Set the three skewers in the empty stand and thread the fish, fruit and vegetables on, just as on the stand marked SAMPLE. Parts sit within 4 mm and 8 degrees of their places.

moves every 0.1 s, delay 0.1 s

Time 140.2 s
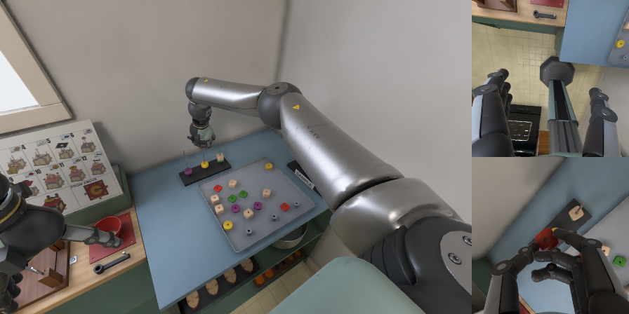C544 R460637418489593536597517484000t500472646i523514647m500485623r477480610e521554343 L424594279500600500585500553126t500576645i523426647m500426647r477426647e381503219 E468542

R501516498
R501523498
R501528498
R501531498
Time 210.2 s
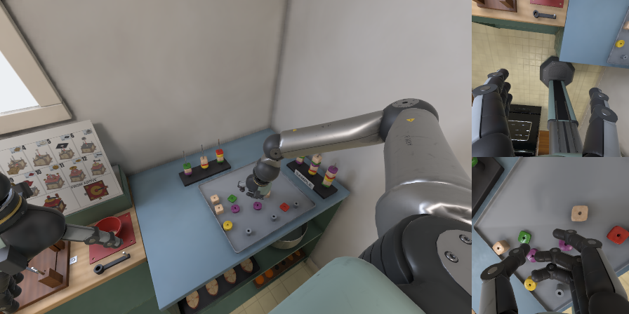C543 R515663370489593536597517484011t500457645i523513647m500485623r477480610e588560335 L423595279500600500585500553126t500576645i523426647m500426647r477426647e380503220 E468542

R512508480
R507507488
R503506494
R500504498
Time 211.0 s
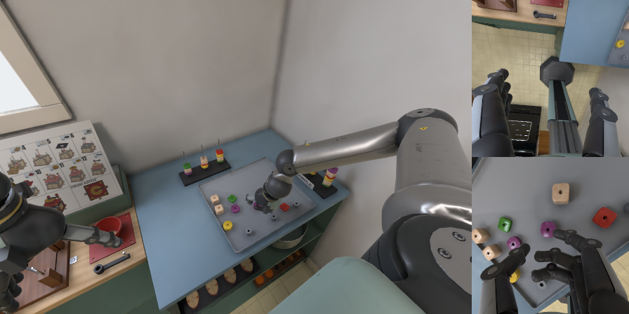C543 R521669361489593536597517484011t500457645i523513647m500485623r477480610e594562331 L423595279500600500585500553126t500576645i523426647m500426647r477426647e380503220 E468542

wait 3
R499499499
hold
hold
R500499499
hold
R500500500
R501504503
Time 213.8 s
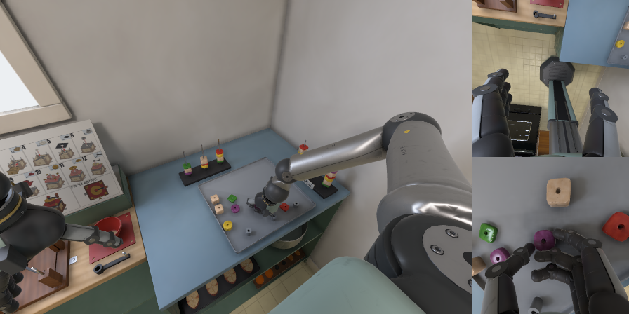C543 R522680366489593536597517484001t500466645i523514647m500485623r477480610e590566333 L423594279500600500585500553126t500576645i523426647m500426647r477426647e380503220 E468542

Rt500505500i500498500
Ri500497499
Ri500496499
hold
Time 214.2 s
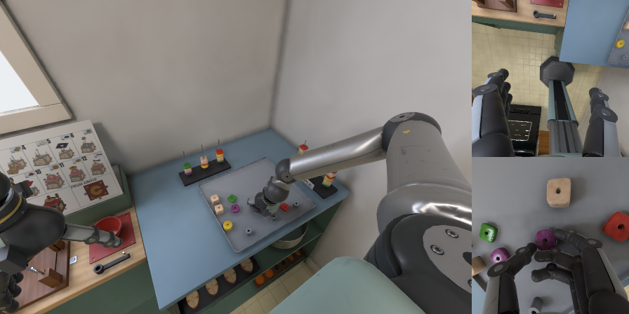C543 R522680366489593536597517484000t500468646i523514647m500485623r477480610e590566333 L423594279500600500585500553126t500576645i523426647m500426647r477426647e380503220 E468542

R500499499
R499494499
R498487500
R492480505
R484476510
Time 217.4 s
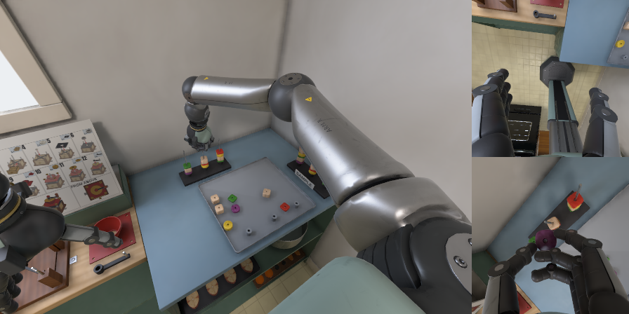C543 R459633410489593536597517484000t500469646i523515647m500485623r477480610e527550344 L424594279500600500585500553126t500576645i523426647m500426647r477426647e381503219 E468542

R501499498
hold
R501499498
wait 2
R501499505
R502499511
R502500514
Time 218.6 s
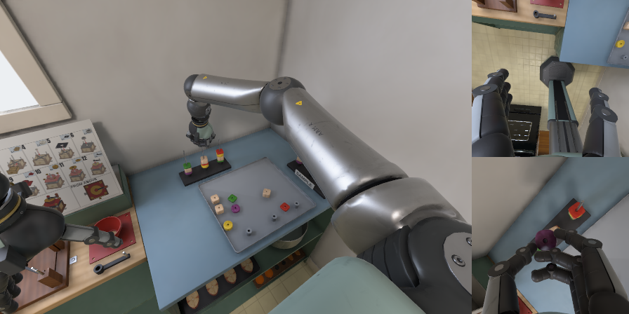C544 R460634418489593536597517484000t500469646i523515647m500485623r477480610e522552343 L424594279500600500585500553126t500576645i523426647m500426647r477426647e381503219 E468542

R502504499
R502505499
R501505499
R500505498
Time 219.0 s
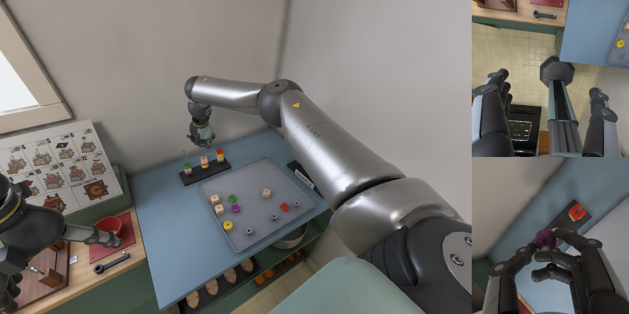C543 R460636418489593536597517484000t500469646i523515647m500485623r477480610e521553343 L424594279500600500585500553126t500576645i523426647m500426647r477426647e381503219 E468542

R501507498
R501514498
R501521498
R501527498
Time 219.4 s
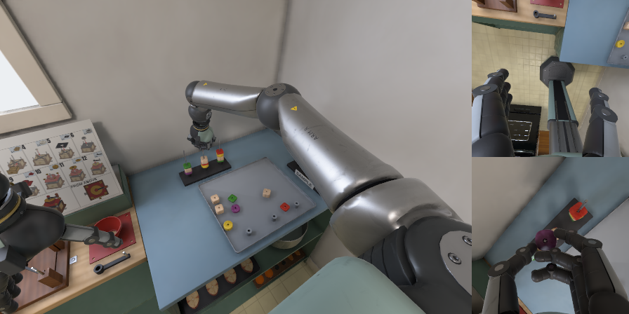C543 R460641418489593536597517484000t500469646i523515647m500485623r477480610e520557343 L424594279500600500585500553126t500576645i523426647m500426647r477426647e381503220 E468542

R502529498
R502527498
R503522498
R503514497
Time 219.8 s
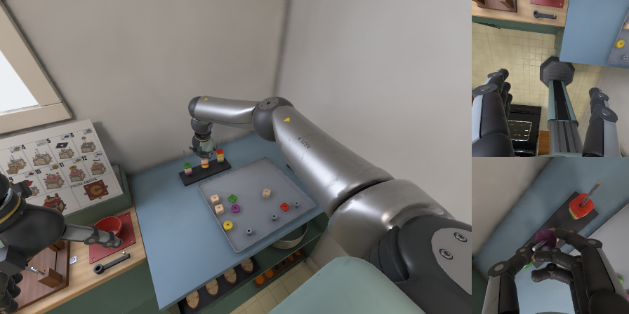C544 R460652418490593536597517484000t500469646i523515647m500485623r477480610e519563342 L424594279500600500585500553126t500576645i523426647m500426647r477426647e381503219 E468542

R503508498
hold
R502500498
hold
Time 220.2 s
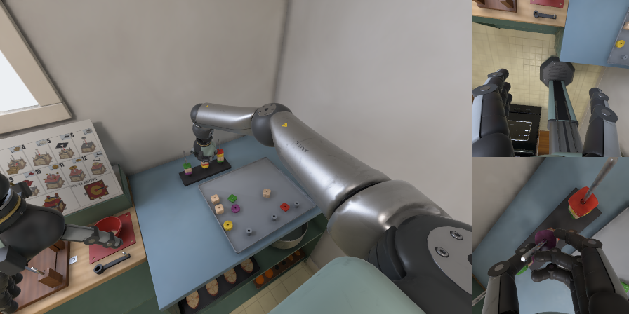C543 R461657418489593536597517484000t500469646i523514647m500485623r477480610e519565342 L424594279500600500585500553126t500576645i523426647m500426647r477426647e381503220 E468542

hold
Rt500494500i500498499
Rt500492501
Rt500492501i500497499
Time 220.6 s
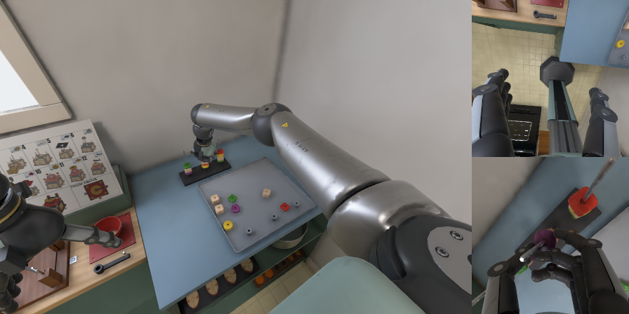C543 R461657418489593536597517484003t500465646i523513647m500485623r477480610e519565342 L424594279500600500585500553126t500576645i523426647m500426647r477426647e381503220 E468542

Rt500492500
R501499498t500495499i500499500
Ri500501500
hold
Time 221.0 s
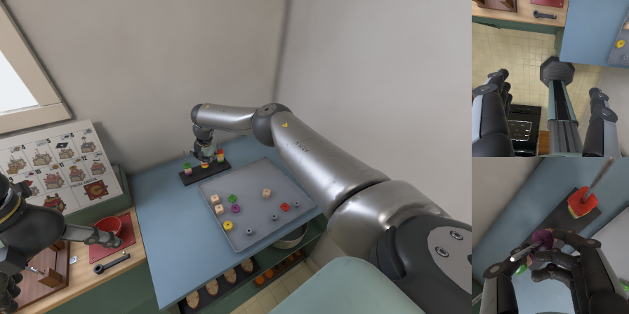C544 R461657418489593536597517484009t500458646i523512646m500485623r477480610e519565342 L424594279500600500585500553126t500576645i523426647m500426647r477426647e381503219 E468542

hold
hold
R504497493
R507495486
R512492478
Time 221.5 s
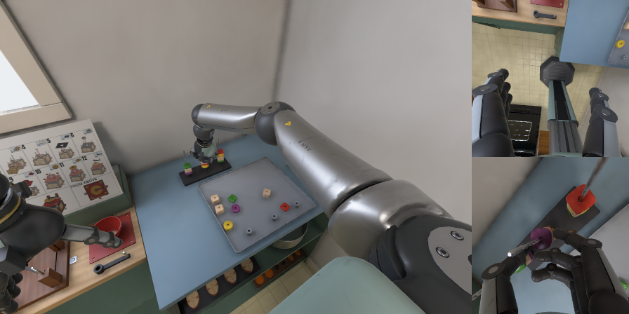C544 R462657415490593536597517484010t500457645i523513646m500485623r477480610e524564343 L424594279501600500585500553126t500576645i523426647m500426647r477426647e381503219 E468542

R515490469499501500500
R517494459499505500500e531488505
R516498453500510500500
R513502453500514500500
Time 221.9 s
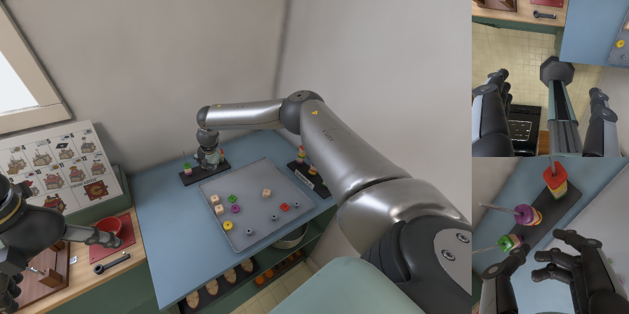C543 R469655399492593537596518476010t500457645i523513646m500485623r477480610e538559346 L423595279500600500585500553126t500576645i523426647m500426647r477426647e380503220 E468542

R510504456500517500500
R509505459500518499500
R508505461499518499500
R507505463499517500500e488502499
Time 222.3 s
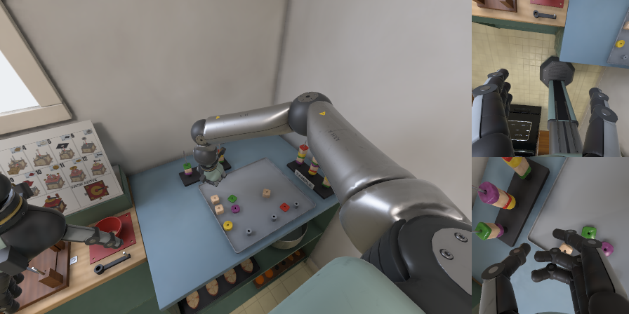C543 R474657381502593538586518452010t500457645i523513646m500485623r477480610e539561346 L423595279500600500585500553126t500576645i523426647m500426647r477426647e381503220 E468542

R507505464500517500500e484496499
R507504464500517499500e478491498
R507504464499518499500e475488497
R507505464500518500500e474488496
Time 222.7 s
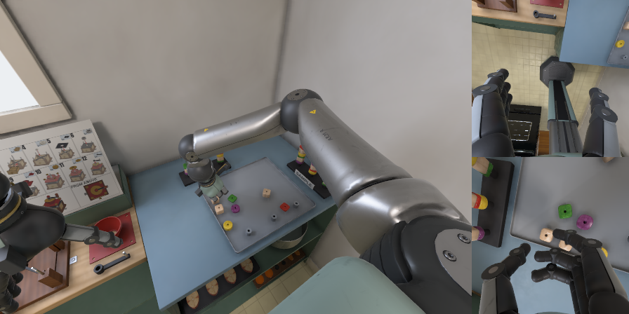C543 R477660366512593536571518431010t500457645i523513646m500485623r477480610e531558345 L423595279500600500585500553126t500576645i523426647m500426647r477426647e381503220 E468542

R508507463500517500500e475490495
R509507461499517500500e475490494
R509507461499516500500e475490493
R509508465500513499500e479495494
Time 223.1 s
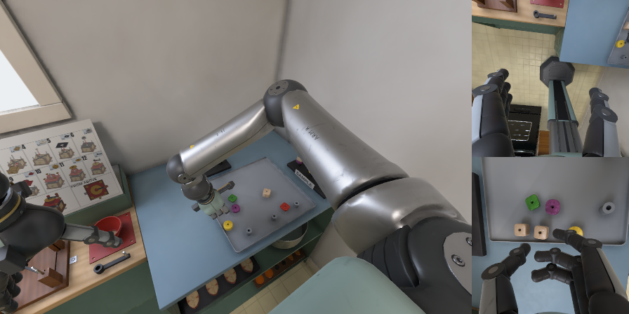C543 R481663349520593532551518416010t500457645i523513646m500485623r477480610e521552343 L423594279500600500585500553126t500576645i523426647m500426647r477426647e381503220 E468542

R508508471500510499500e483503495
R505507481e492506498
R504507489499502500500e496506499
R502505495
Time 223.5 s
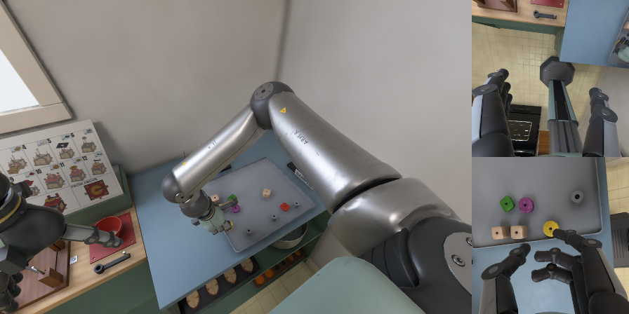C543 R483667340523593530543518412010t500457645i523513646m500485623r477480610e517553342 L423594279500600500585500553126t500576645i523426647m500426647r477426647e381503220 E468542

R501504498500501500500
R501502499
hold
hold
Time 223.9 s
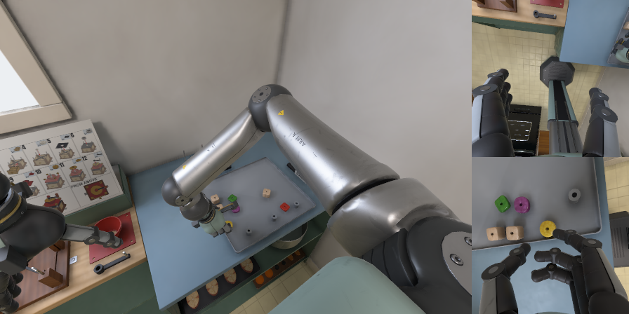C543 R483668340524593529542517411010t500457645i523513646m500485623r477480610e516554342 L423594279500600500585500553126t500576645i523426647m500426647r477426647e381503220 E468542

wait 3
R501499500
hold
hold
R504504501
R508510503
R511516504
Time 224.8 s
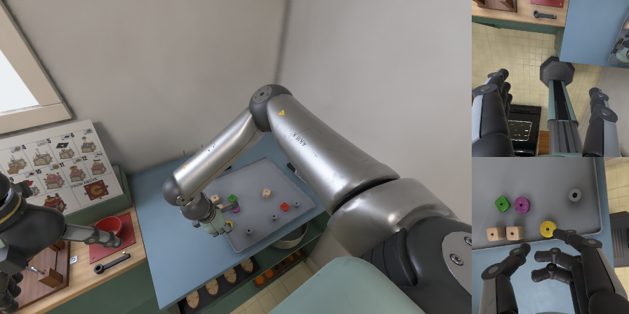C543 R484669340524593529542517411010t500457645i523513646m500485623r477480610e517555342 L423594279500600500585500553126t500576645i523426647m500426647r477426647e381503220 E468542

R511519504
R508518502
R503513500
R500508499
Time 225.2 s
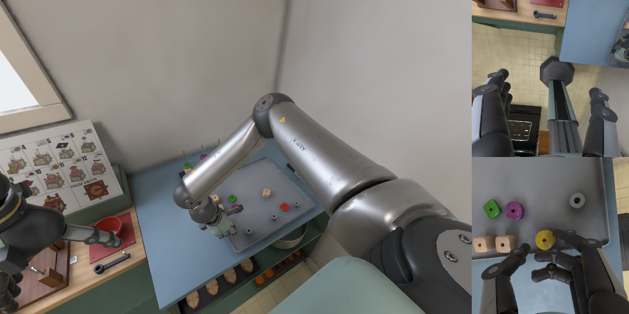C543 R488677342524593529542517411010t500457645i523513646m500485623r477480610e519561342 L423594279500600500585500553126t500576645i523426647m500426647r477426647e381503220 E468542

R500504499
R501502499
hold
hold
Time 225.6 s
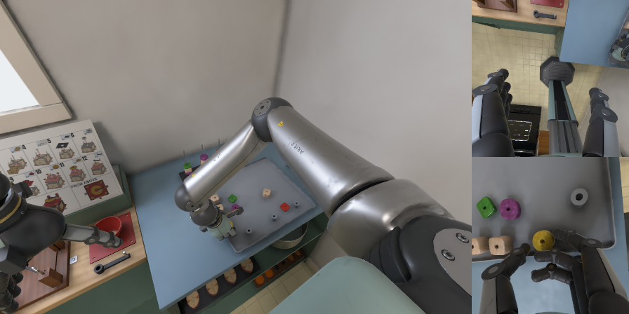C543 R488679342524593529542517411010t500457645i523513646m500485623r477480610e518562342 L423594279500600500585500553126t500576645i523426647m500426647r477426647e381503220 E468542

hold
Rt500507500
R500499499
Rt500507500
Rt500506500
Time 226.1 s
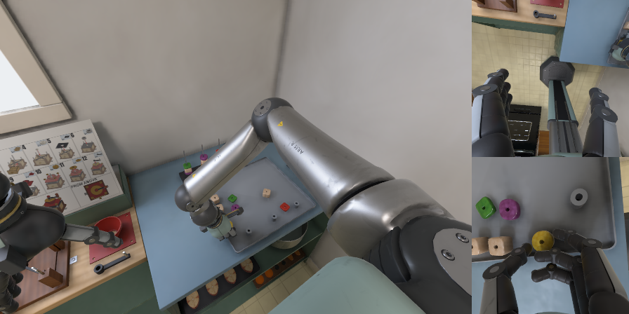C543 R488679342524593529542517411005t500462645i523513646m500485623r477480610e518562342 L423594279500600500585500553126t500576645i523426647m500426647r477426647e381503220 E468542

Rt500506500
Rt500506500
Rt500506500
Rt500507499
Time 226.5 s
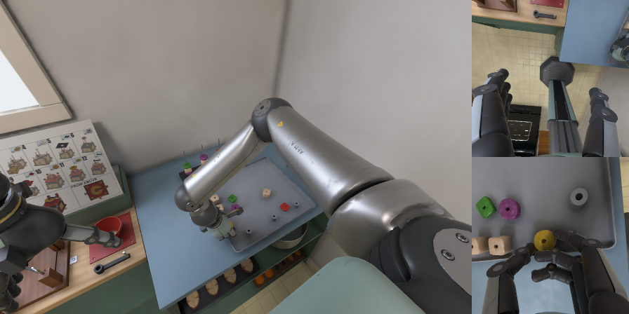C543 R488679342524593529542517411000t500468646i523514647m500485623r477480610e518562342 L423594279500600500585500553126t500576645i523426647m500426647r477426647e381503220 E468542

Rt500507499i500498500
Rt500507499
Rt500507499
Rt500507499
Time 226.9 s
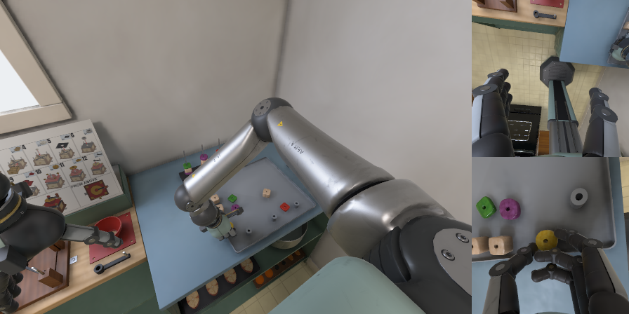C543 R488679342524593530542517411000t500471645i523515647m500485623r477480610e518562342 L423594279500600500585500553126t500576645i523426647m500426647r477426647e381503220 E468542

R501499499i500495499
R501493500
R499486502
R493478509500497500500
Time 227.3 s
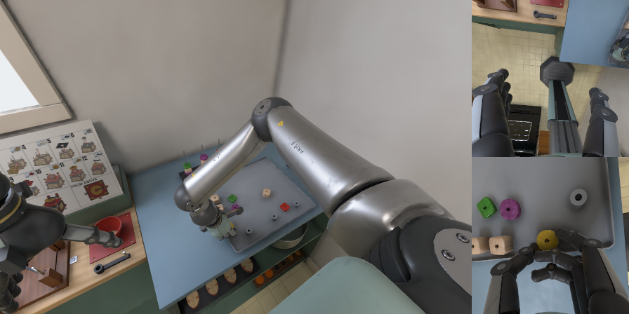C543 R488677342524593529543517411000t500473645i523517648m500485623r477480610e519560343 L423594279500600500585500553126t500576645i523426647m500426647r477426647e381503220 E468542

R486474517500494500500
R479471525500490501500
R475472530500486500500e498477498
R474474532500483500500e496479497
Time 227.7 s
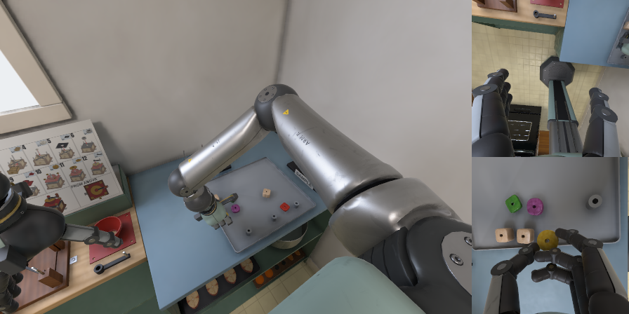C543 R482667349520593531550517415000t500473645i523517648m500485623r477480610e520553343 L423594279500600500585500553126t500576645i523426647m500426647r477426647e381503220 E468542

R476477530500482500500e499484498
R478479529500482501500e504490500
R479480528500481501500e508497502
R480480528500481500500
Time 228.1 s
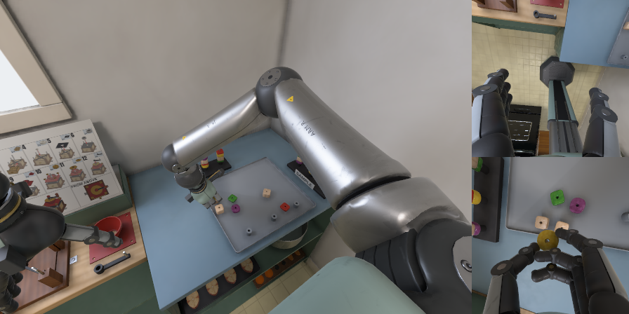C543 R469656365510593536573517434000t500473645i523517648m500485623r477480610e521545342 L424594279500600500585500553126t500576645i523426647m500426647r477426647e381503220 E468542

R480480528501482500500e505498501
R479480527501482501500e506502502
R479480528500481501500e502497500
R479480529500481500500e496494498
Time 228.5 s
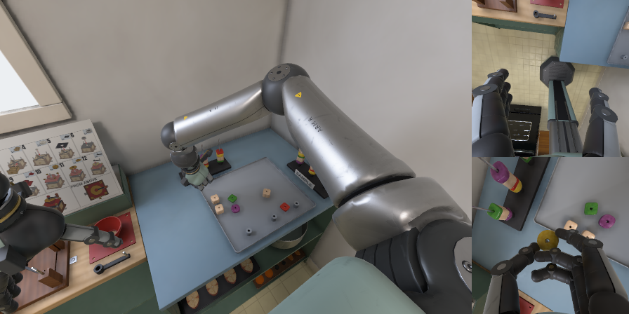C543 R459647377500593537589517457000t500474645i523517648m500485623r477480610e523544343 L423594279500600500585500553126t500576645i523426647m500426647r477426647e381503220 E468542

R477478531500482500500e493495497
R477479530500484501500e488496496
R477479530500486501500
R482483522501490501500
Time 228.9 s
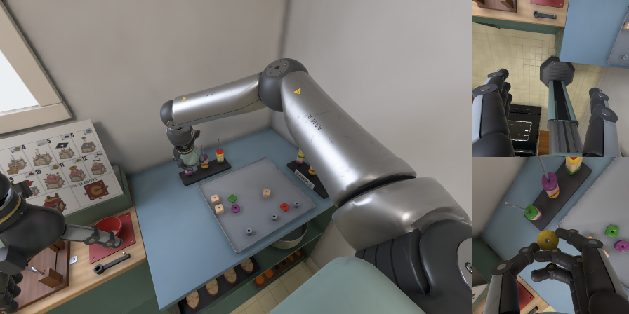C543 R450639390491593536596517479000t500474645i523517648m500485623r477480610e520542341 L423594279500600500585500553126t500576645i523426647m500426647r477426647e381503220 E468542

R488488516501493500500
R493492510500496500500
R495494506500497501500
R497496504
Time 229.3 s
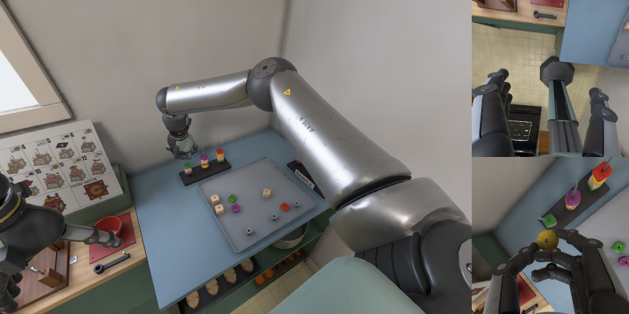C543 R443633398487593534598517491000t500474645i523517648m500485623r477480610e515541339 L424594279500600500585500553126t500576645i523426647m500426647r477426647e381503219 E468542

R498497503
hold
hold
hold
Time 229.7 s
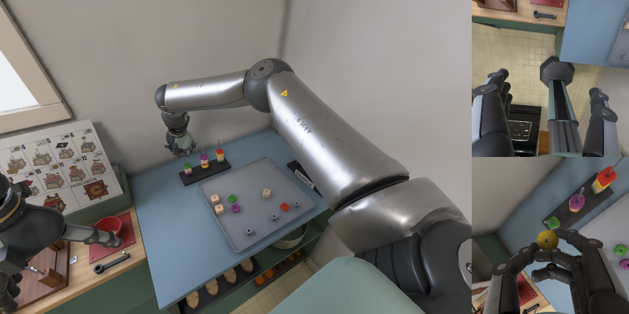C543 R442633400486593535598518492000t500474645i523517648m500485623r477480610e514541339 L424594279500600500585500553126t500576645i523426647m500426647r477426647e381503219 E468542

hold
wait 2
R500499505
R499500512
R498500515
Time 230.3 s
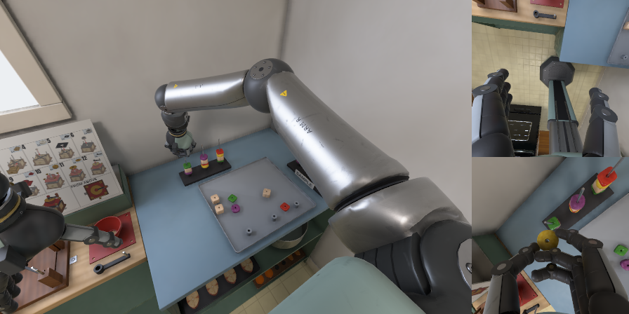C543 R442633402486593535598518492000t500474645i523517648m500485623r477480610e512543339 L424594279500600500585500553126t500576645i523426647m500426647r477426647e381503220 E468542

R498500516e484518496
R499501511
R501501506
R501501502
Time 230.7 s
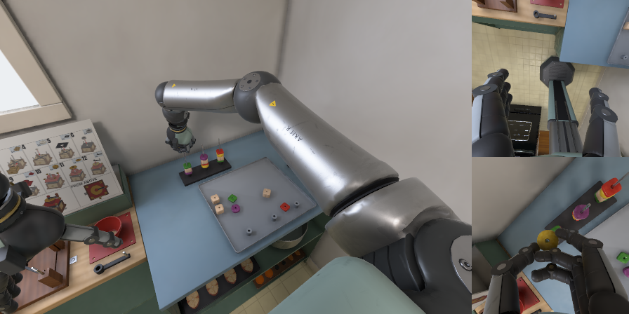C544 R441633408486593534598518492000t500474645i523517648m500485623r477480610e508547337 L424594279500600500585500553126t500576645i523426647m500426647r477426647e381503219 E468542

R501503500
R501505499
R501506498
R502507498
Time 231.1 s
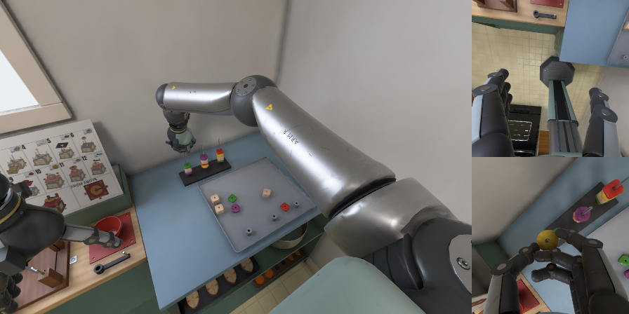C543 R440635408486593535598518492000t500474645i523517648m500485623r477480610e507549337 L424594279500600500585500553126t500576645i523426647m500426647r477426647e381503220 E468542

R502509499
R502516499
R501524498
R502529498
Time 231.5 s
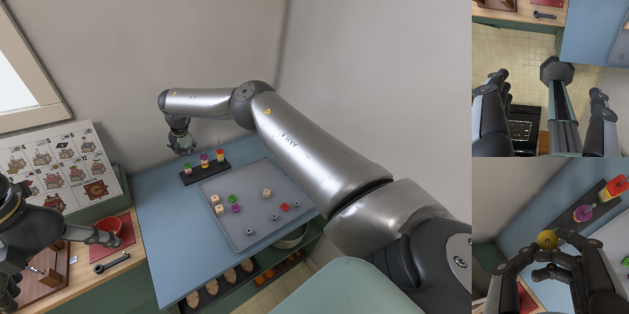C543 R441642408486593535598518492000t500474645i523517648m500485623r477480610e506554337 L424594279500600500585500553126t500576645i523426647m500426647r477426647e381503220 E468542

R502530499
R503526498
R504521497
R505513498
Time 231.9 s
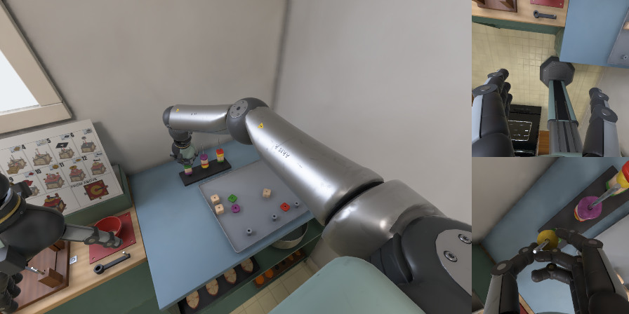C544 R441654408486593535598518492000t500474645i523517648m500485623r477480610e505561336 L424594279500600500585500553126t500576645i523426647m500426647r477426647e381503219 E468542

R504507499
hold
R502501498
hold
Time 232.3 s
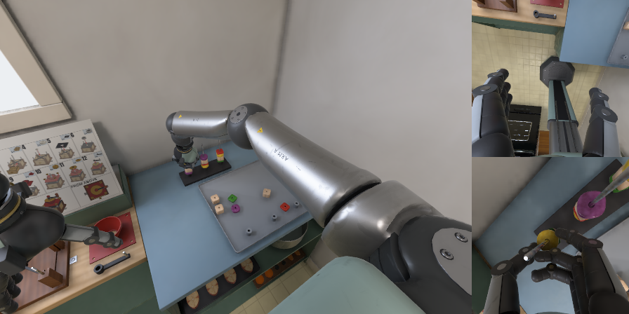C543 R442657408486593535598518492000t500473645i523517648m500485623r477480610e505563337 L424594279500600500585500553126t500576645i523426647m500426647r477426647e381503220 E468542

hold
Rt500495500i500497499
Rt500493501i500495499
Rt500493501
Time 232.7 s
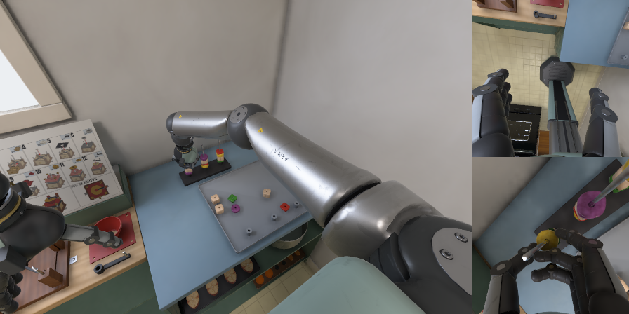C543 R442657408486593535598518492000t500471645i523516648m500485623r477480610e505563337 L423594279500600500585500553126t500576645i523426647m500426647r477426647e381503220 E468542

Rt500492501i500496499
hold
Rt500495500i500500499
Rt500497499
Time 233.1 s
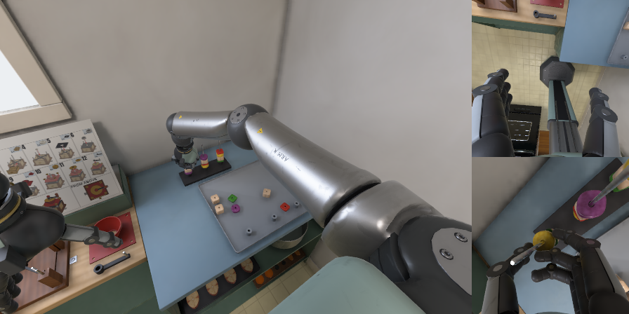C543 R442658408486593535598518492005t500463647i523512647m500485623r477480610e505563336 L424594279500600500585500553126t500576645i523426647m500426647r477426647e381503219 E468542

Rt500497499
hold
Rt500499499
Rt500500499
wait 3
R502498498
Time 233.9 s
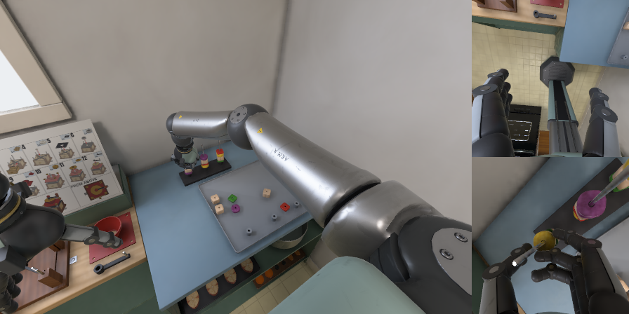C543 R442658408486593535598518492007t500460645i523513646m500485623r477480610e505563337 L424594279500600500585500553126t500576645i523426647m500426647r477426647e381503219 E468542

R502498497
hold
hold
hold
